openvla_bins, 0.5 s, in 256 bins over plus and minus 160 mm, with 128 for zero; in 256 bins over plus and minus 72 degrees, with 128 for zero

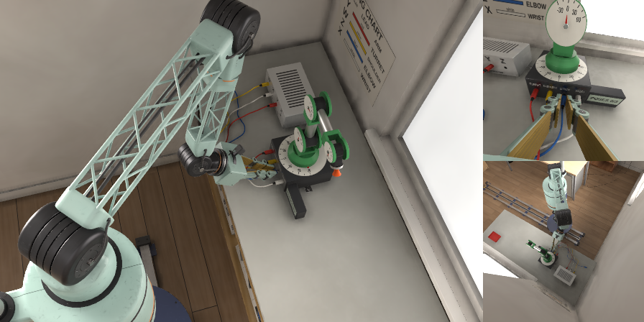R 93 35 1869, 70 13 70, 29 85 -45, 13. Base. Camera 1718, 5 -47 -88

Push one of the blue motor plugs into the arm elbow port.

139 125 130 129 128 128 0 128 128 128
